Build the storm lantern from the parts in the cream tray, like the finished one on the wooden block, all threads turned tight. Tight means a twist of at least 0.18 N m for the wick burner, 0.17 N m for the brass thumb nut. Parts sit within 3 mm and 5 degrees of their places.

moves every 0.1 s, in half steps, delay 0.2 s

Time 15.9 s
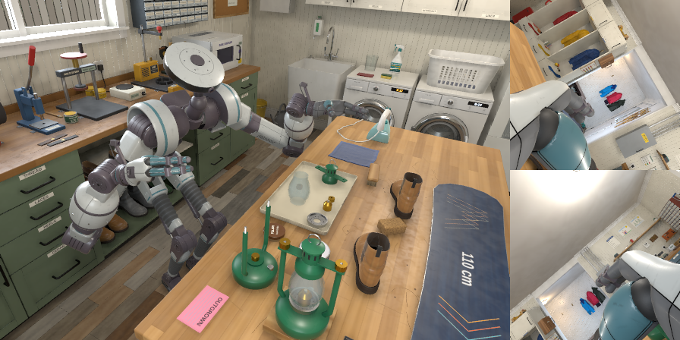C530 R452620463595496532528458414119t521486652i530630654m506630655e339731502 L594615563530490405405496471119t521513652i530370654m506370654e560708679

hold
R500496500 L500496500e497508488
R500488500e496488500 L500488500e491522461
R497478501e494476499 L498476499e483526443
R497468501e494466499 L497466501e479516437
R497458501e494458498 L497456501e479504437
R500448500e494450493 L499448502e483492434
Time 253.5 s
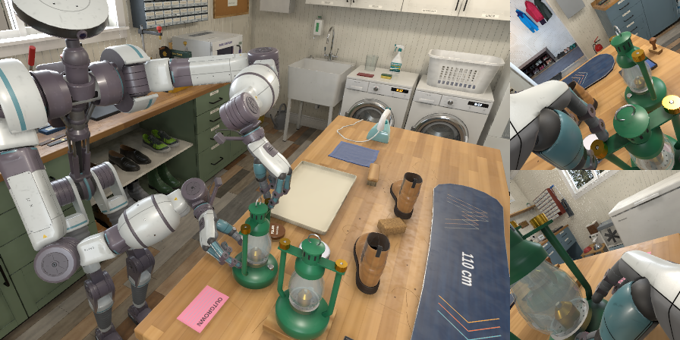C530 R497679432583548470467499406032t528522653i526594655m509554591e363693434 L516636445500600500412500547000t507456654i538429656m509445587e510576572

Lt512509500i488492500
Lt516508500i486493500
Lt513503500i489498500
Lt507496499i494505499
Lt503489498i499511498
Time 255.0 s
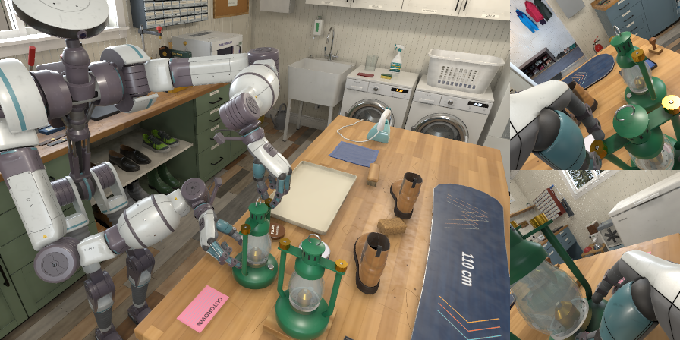C530 R497679432583548470467499406032t528522653i526594655m509554591e363693434 L516636445500600500412500547004t513459654i532425656m509445587e510576572

Lt496498500i503502500
Lt495501500i505499500
Lt496502500i503498500
Lt502506500i498495500
Lt510508500i491492500
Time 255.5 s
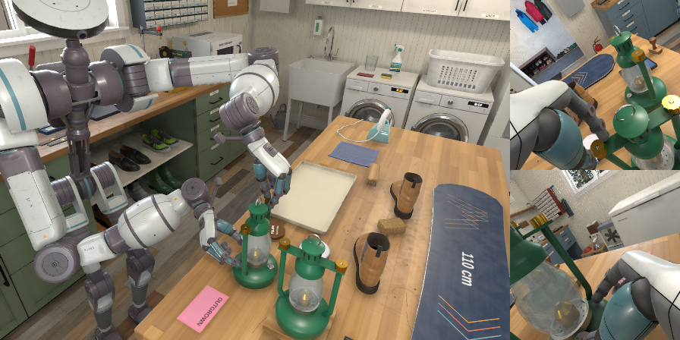C530 R497679432583548470467499406032t528522653i526594655m509554591e363693434 L516636445500600500412500547000t504456653i540429655m509445587e510576572

Lt515509500i486492500
Lt514506499i487495499
Lt509499499i492501499
Lt504492498i497509498
Lt502487498i500513498
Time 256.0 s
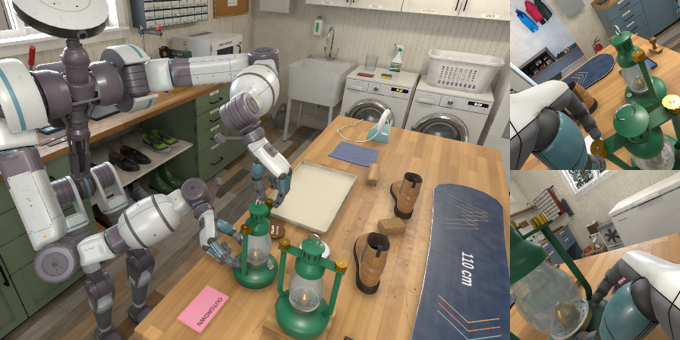C530 R497679432583548470467499406032t528522653i526594655m509554591e363693434 L516636445500600500412500547013t519465653i526420655m509445587e510576572

Lt499488498i501513498
Lt499488498i503512497
Lt498488497
Lt497487497i505513496
Lt497486497i505513496
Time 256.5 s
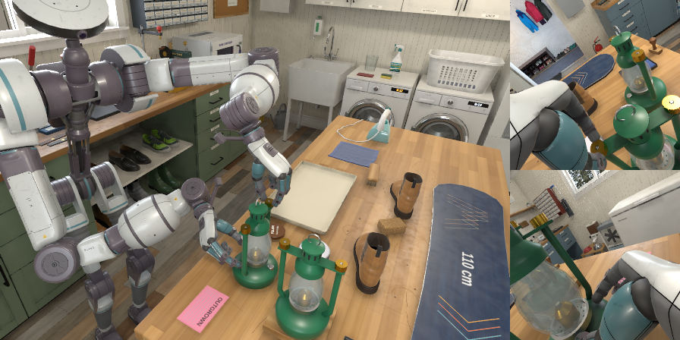C530 R497679432583548470467499406032t528522653i526594655m509554591e363693434 L516636445500600500412500547008t520462653i524423655m509445587e510576572

Lt497485498i505514497
Lt498484498i504514497
Lt499484498i502515497
Li501514496
Lt497497500i503503499
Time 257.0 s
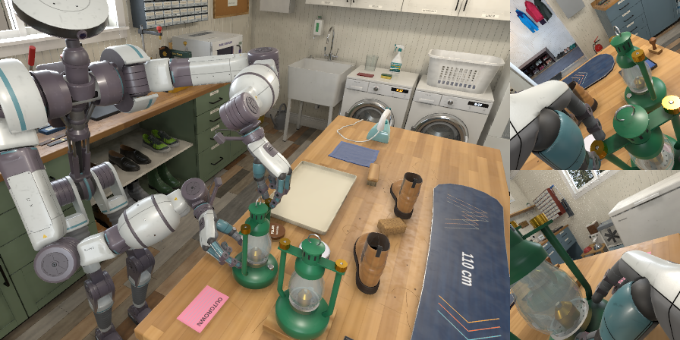C530 R497679432583548470467499406032t528522653i526594655m509554591e363693434 L516636445500600500412500547002t511458653i534426656m509445587e510576572

Lt496500500i504500499
Lt496502500i504498500
Lt500504500i501496500
Lt506508500i494493500
Lt513509500i487492500
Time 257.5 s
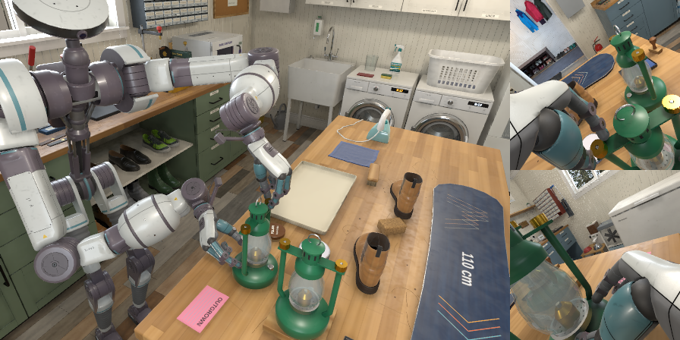C530 R497679432583548470467499406032t528522653i526594655m509554591e363693434 L516636445500600500412500547000t505456653i540428655m509445587e510576572

Lt515508500i485493500
Lt512502499i490499499
Lt506494499i495506499
Lt503488498i500512498
Lt502487498i501513498
